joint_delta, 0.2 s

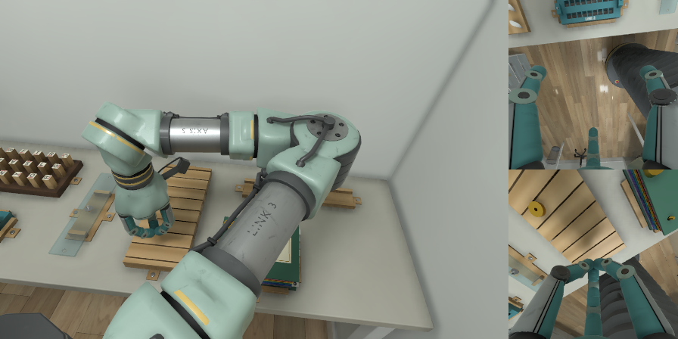R joints 95 59 -92 132 -122 109 41, 366 -254 100, 0 0 -100, -100 3 0, 0, tips 0 -7 148, 8 4 148, -7 4 148. L joints 131 51 -98 107 -107 132 -80, 400 270 329, 0 0 -100, 0 -100 0, 142, tips 0 82 147, 71 -41 147, -71 -41 147. Torso joints 294. Base. Camera 13 -316 595, 65 -26 -71, -32 -94 5

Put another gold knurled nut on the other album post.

R501499499498500500496500t500505497i494497496m507496496 L500500500501500500500500 B500500500
